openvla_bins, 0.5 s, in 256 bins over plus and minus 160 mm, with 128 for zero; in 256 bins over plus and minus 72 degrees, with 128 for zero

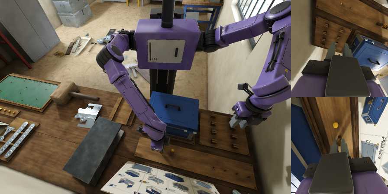R 79 249 678, 21 65 73, -26 76 -59, 13. L 375 110 559, 5 62 78, -99 -5 10, 27. Base. Camera 765, -4 -62 -78

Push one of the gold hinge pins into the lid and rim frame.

126 102 96 128 128 128 1 128 128 128 128 128 128 74 128 128 128
